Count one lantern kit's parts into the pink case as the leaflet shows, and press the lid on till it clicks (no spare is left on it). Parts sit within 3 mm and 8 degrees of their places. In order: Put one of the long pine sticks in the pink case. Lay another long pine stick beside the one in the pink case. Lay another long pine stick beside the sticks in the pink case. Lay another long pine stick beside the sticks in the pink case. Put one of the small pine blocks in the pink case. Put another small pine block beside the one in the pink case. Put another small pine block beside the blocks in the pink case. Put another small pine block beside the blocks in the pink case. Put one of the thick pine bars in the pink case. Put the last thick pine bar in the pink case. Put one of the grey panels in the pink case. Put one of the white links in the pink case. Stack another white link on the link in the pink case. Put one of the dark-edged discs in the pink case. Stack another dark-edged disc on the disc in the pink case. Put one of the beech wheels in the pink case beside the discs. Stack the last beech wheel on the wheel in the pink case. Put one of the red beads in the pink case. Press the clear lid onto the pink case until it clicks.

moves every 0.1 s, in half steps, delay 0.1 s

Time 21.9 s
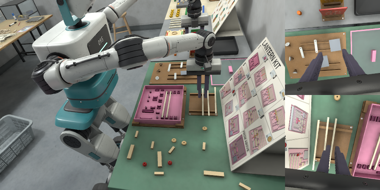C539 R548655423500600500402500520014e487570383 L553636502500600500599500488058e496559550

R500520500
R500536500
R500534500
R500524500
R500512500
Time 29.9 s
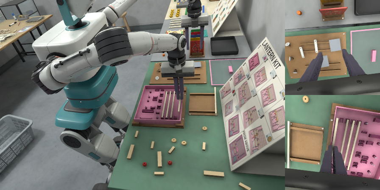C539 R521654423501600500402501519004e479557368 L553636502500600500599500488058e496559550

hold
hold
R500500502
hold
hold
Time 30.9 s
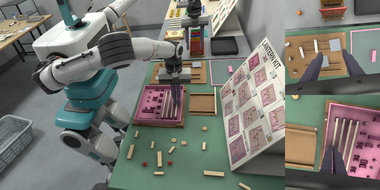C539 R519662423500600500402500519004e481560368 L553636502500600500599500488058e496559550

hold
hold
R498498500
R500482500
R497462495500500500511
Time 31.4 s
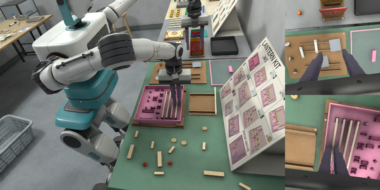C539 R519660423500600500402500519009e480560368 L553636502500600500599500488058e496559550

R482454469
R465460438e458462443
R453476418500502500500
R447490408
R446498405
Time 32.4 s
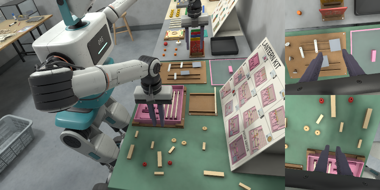C539 R495652381501600501402501519020e447561327 L553636502500600500599500488058e496559550

R463514434e436548456
R475518458498502502500e460538473
R490514480e483522487
hold
R500500498
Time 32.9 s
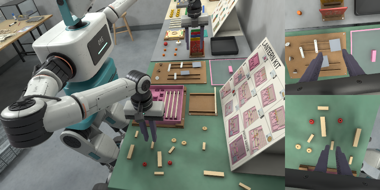C539 R489655371500600500402500520020e436570320 L553636502500600500599500488058e496559550

hold
R500504500
R500524500500498500500
R500544500
R500542500
R502530500
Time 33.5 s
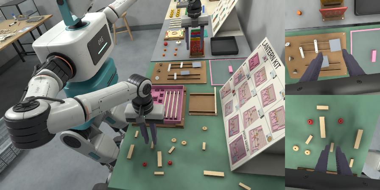C539 R489662370500600500402500519020e438572320 L553636502500600500599500488058e496559550

R500516500
hold
hold
R502498500500500500488
hold
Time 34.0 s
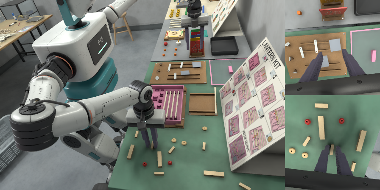C539 R489664370500600500402500519020e439573320 L553636502500600500599500488058e496559550

R500500502
hold
hold
hold
R500498500
R500482500500500500497
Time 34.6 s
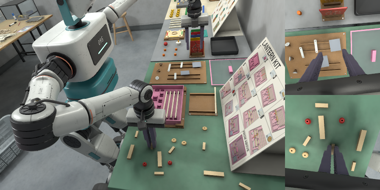C539 R489664371500600500402500519008e439573320 L553636502500600500599500488058e496559550

R501462504500500500506
R505444524
R509440547e529462521
R513458575
R517482595
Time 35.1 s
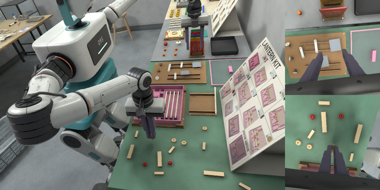C539 R491652378500600500402500519008e445566325 L553636502500600500599500488058e496559550

R519496604
R519500606e583478567
R519500606e576480573
R519500606e570488578
R519500606e565494581
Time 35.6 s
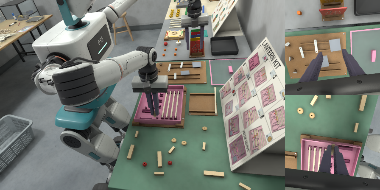C539 R496651406499600499402500519008e467561344 L553636502500600501599500488058e496559550

R519498604e560498586
R519500604502498498500e552500588
R519502604e544502591
R518504602e538506590
R517508595502500500500
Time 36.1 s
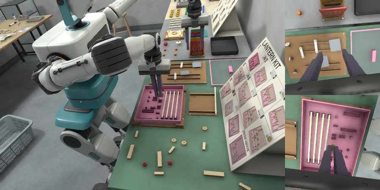C539 R501651435500600499402500519008e481561370 L553636502500600501599500488058e496559550

R514512571
R509516545
R504512522
hold
hold
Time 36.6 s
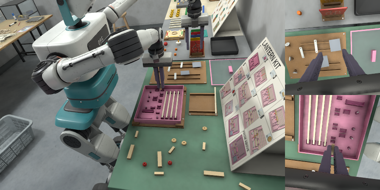C539 R503654449500600500402500519008e485564380 L553636502500600500599500488058e496559550

hold
R500516498
R500532498
R500532498
R500522500500500500510
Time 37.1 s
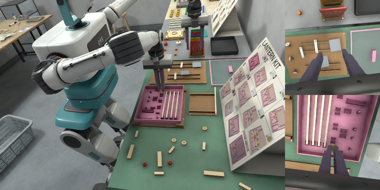C539 R503659448500600500402500519008e485566380 L553636502500600500599500488058e496559550

R500512500500500500505
hold
hold
R500496500
R502480498500502500500
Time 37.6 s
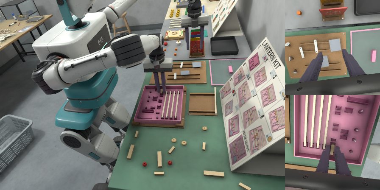C539 R503661448500600500402500519013e486567380 L553636502500600500599500488058e496559550

R502464489500504500507
R502460459500508500500
R503466424500514500500
R505480401500516500500
R505494393500516500500e462486412
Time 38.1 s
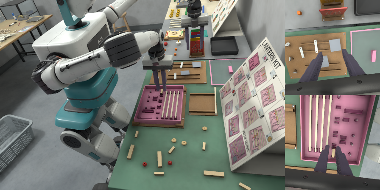C539 R504652437501600500404500526020e480562366 L553636502500600500599500488058e496559550

R505500391500518500500
R505500391498518500500
R505500391498516502500
R505500391498516502500
R505500391498518500500
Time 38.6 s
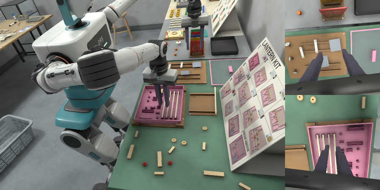C539 R505652407500600501409500541020e467562343 L553636502500600500599500488058e496559550

R505500393498518500500e441504440
R505500391498518500500e441506447
R505500391498516500500e441512450
R506502395500516500500e444514456
R505508403500516500500
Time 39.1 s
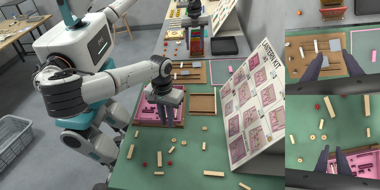C539 R507652375500600501418500557020e451565328 L553636502500600500599500488058e496559550

R504514426498512500500
R501518453498508500500
R502512477
R501504494498502500500
hold
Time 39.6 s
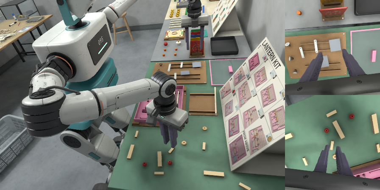C539 R507655363500600500422500562020e446568324 L553636502500600500599500488058e496559550

R500500500
R500504500
R500524500
R500544502
R500544500
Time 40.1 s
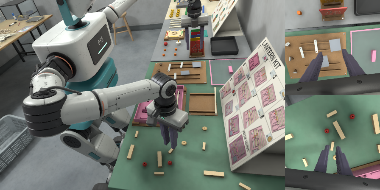C539 R507659363500600500422500563020e447570325 L553636502500600500599500488058e496559550

R500530500
R500514500
hold
hold
R500500500500500500487
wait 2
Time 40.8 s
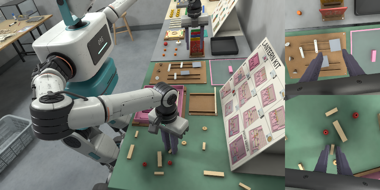C539 R507664363500600500422500563020e448572325 L553636502500600500599500488058e496559550

hold
hold
hold
R500498500
R500482500
R501464504
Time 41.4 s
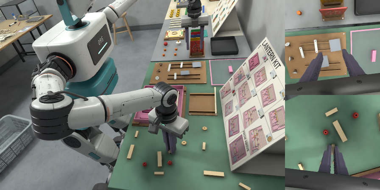C539 R507663363500600500422500563008e448571325 L553636502500600500599500488058e496559550

R500446520500496500500e497474505
R496440542500490500500e507466513
R494456571500484500500e523470522
R492480591500482500500e541478533
R491494602500482500500e551482541
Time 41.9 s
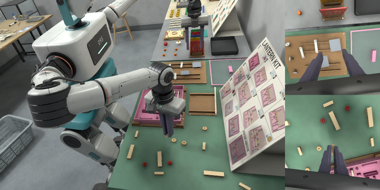C539 R506651378500600500416501554008e452564329 L553636502500600500599500488058e496559550

R491498602500482500500
R491500602500482500500
R491502602502482502500
R492502604502482502500
R492500604502482500500e552490567
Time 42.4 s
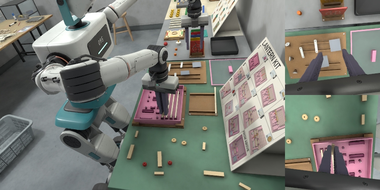C539 R504651405500600499408500539008e467561344 L553636502500600501599500488058e496559550

R492500602502480500500e547488572
R493500599502480500500
R493504597502482500500
R492508591500484500500
R495512568500488500500
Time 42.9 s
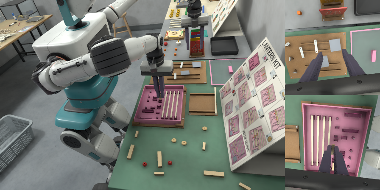C539 R502652432500600499403500522008e480561365 L553636502500600501599500488058e496559550

R498516541502492500500
R500512518
hold
hold
hold
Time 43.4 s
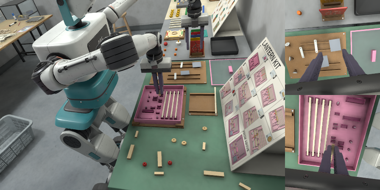C539 R501654438500600500402500519008e482562370 L553636502500600500599500488058e496559550

R500518498
R500532498
R500532500
R500522502500500500505
R500512500
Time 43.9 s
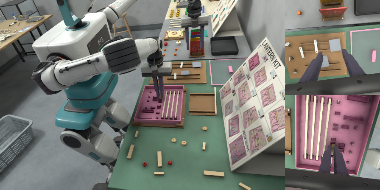C539 R501660438500600500402500519008e483565370 L553636502500600500599500488058e496559550

hold
hold
R500496500
R500482498
R496466493500500498507
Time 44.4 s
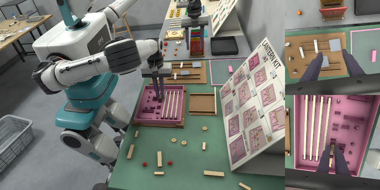C539 R501659438500600500402500519013e483565370 L553636502500600500599500488058e496559550

R483460465
R467464437e465470436
R455478419e454474421
R450492410e448488414
R449500408e442498414
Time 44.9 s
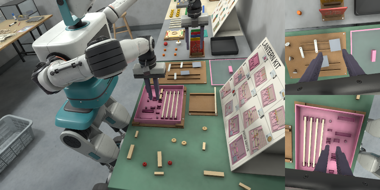C539 R492652421501600500402501519020e472559352 L553636502500600500599500488058e496559550

R449502406e434502415
R449500408e424504415
R449500408498498502500e417510419
R452504410e412520426
R455510415e412526434
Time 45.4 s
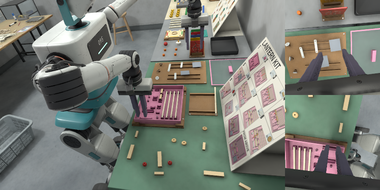C539 R478652396501600501402501518020e451561329 L553636502500600500599500488058e496559550

R465516438
R480518459
R490512480
hold
hold
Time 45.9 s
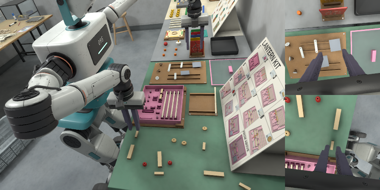C539 R473655386500600500402500518020e440566322 L553636502500600500599500488058e496559550

hold
R502524500
R502546500500502500500
R500544500
R500530500
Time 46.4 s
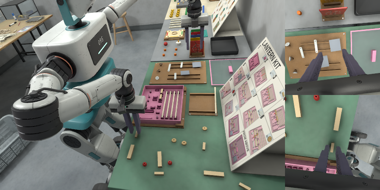C539 R473662386500600500402500519020e443569323 L553636502500600500599500488058e496559550

R500516500
hold
hold
R498500500500500500487
hold
hold
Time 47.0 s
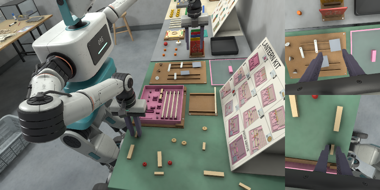C539 R473665386500600500402500519020e443570323 L553636502500600500599500488058e496559550

hold
hold
hold
R500496500
R500484500
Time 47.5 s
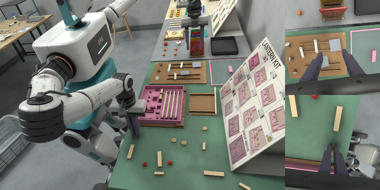C539 R473664386500600500402500519008e443570323 L553636502500600500599500488058e496559550

R502466502
R511448512
R520442529
R533456553
R545476573
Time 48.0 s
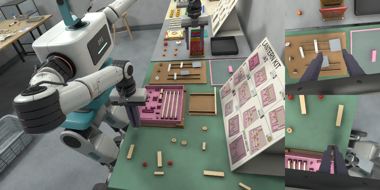C539 R477652392500600500402500519008e448564327 L553636502500600501599500488058e496559550

R551492582
R553498583e582486574
R553500581e572488576
R553502581e564496575
R550506578e554502569
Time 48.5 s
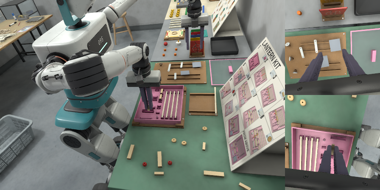C539 R491651415500600499402500519008e469560348 L553636502500600501599500488058e496559550

R545508571
R533512553
R521516533
R511512514
hold
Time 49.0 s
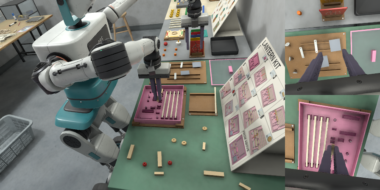C539 R499654427500600499402500519008e478562360 L553636502500600500599500488058e496559550

hold
hold
R502518500
R502532500
R500532500
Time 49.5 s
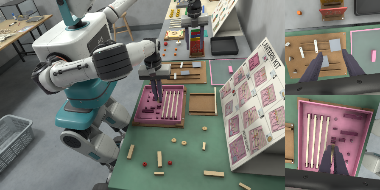C539 R499658427500600500402500519008e479564360 L553636502500600500599500488058e496559550

R500522500500500500505
R500512500
hold
hold
hold
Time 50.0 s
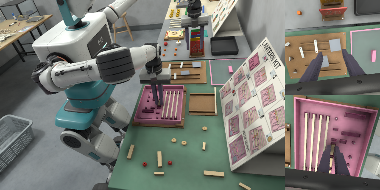C539 R499661427500600500402500519013e479566360 L553636502500600500599500488058e496559550

hold
R500496500
R500480498
R504464491500500500507
R521460463
R540466435500502500500
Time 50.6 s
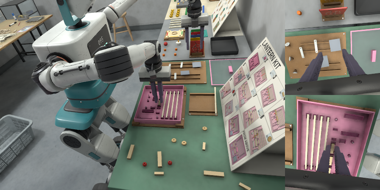C539 R500656425500600500402500519013e477563357 L553636502500600500599500488058e496559550

R551480417500504500500
R556494410500504500500e470506451
R555500408e473508458
R557500407500504500500
R557500407
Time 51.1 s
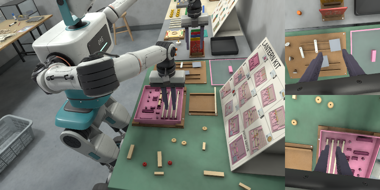C539 R514652402500600501402500521020e469565344 L553636502500600500599500488058e496559550

R555502408498504500500
R555500408
R555500408498502498500
R556504410500504498500
R553508416
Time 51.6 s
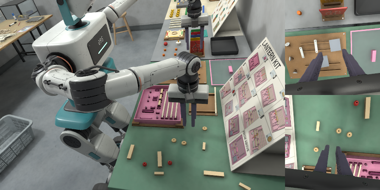C539 R530652377500600500403500524020e466570339 L553636502500600500599500488058e496559550

R539514437498502498500
R525516460498502498500
R513512481
hold
hold
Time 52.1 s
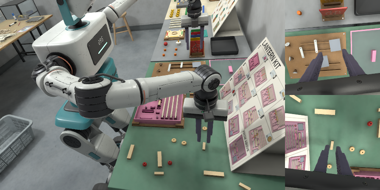C539 R537655364500600500404500526020e468574339 L553636502500600500599500488058e496559550

hold
hold
hold
R500524500
R500546500
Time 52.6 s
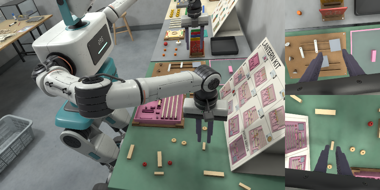C539 R537657364500600500404500526020e468574339 L553636502500600500599500488058e496559550

R500546500e507514505
R500530500
R500514500
hold
hold
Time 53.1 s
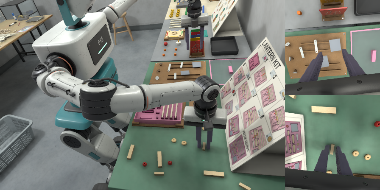C539 R537664364500600500404500526020e469577340 L553636502500600500599500488058e496559550

R500498500500500500487
hold
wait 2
R500498500
R500482500
R497464505
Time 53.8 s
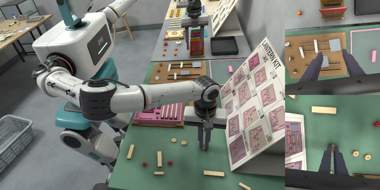C539 R537663364500600500404500526008e469576340 L553636502500600500599500488058e496559550

R487446519
R472440536500498500500
R454456558500496500500
R441480573
R438494579500498502500
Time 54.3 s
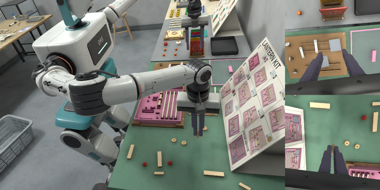C539 R530651374501600500403501525008e465569338 L553636502500600500599500488058e496559550

R437500584500496502500e499480506
R435502584500496502500e504480511
R435500584500496502500e507480515
R437500584502496502500
R437502582
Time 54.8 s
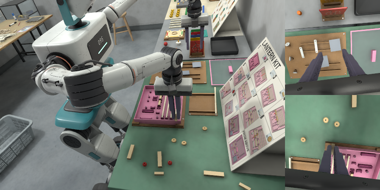C539 R512651397501600499402501522008e466564342 L553636502500600500599500488058e496559550

R438504579500496502500
R443508574
R458514555502498500500
R472518534502498500500
R485512515
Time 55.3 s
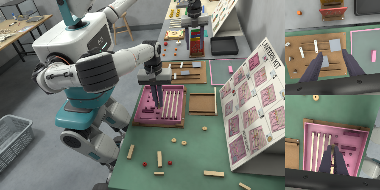C539 R498653415501600499402501519008e472562349 L553636502500600500599500488058e496559550

R497504505
hold
hold
R500518500
R500532500
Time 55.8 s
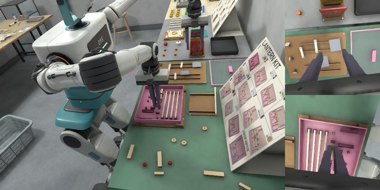C539 R497655416501600500402501519008e472563350 L553636502500600500599500488058e496559550

R500532500
R500522500500500500505
R500512500
hold
hold
